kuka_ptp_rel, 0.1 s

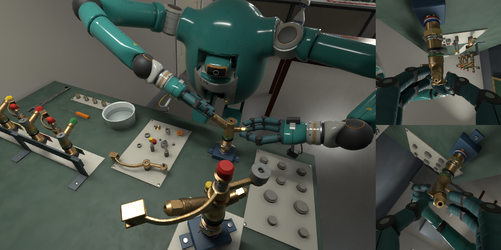R joints 119 65 -100 118 -13 12 -26, 443 64 172, 3 91 -42, -78 -25 -58, 30, tips 0 -24 145, 12 23 147, -12 23 147. L joints 64 90 -51 105 -16 57 -12, 450 188 148, -2 -94 -35, 98 -8 15, 25, tips 0 22 146, 12 -21 146, -12 -21 147. Torso joints 413. Base. Camera 881 174 537, -67 -27 -69, -39 92 2

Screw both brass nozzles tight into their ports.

R: PTP_REL {A1 -0.76, A2 0.39, A3 1.55, A4 0.18, A5 -4.88, A6 0.39, A7 -6.66}
R: GRIP(30.6)
L: PTP_REL {A1 3.68, A2 1.03, A3 -4.29, A4 0.37, A5 1.83, A6 -0.40, A7 10.13}
L: GRIP(25.9)
SET_torso({t1 -1.7})
